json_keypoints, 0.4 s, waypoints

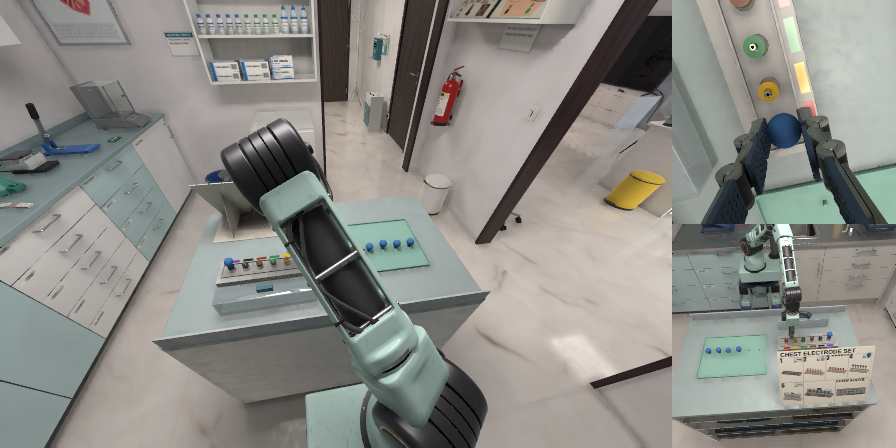R 559 198 975, 0 -1 -100, 100 0 0, 29. Base. Camera 2 122 1572, 72 -11 -68, -16 -99 0
{"arm": {"points": [559.7, 199.9, 1095.4, 534.9, 198.4, 975.5, 583.5, 198.5, 975.3]}, "base": [0.0, 0.0, 0.000]}

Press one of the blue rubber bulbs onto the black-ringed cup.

{"arm": {"points": [549.1, 346.1, 1110.0, 529.2, 345.0, 990.0, 568.3, 345.2, 989.9]}}
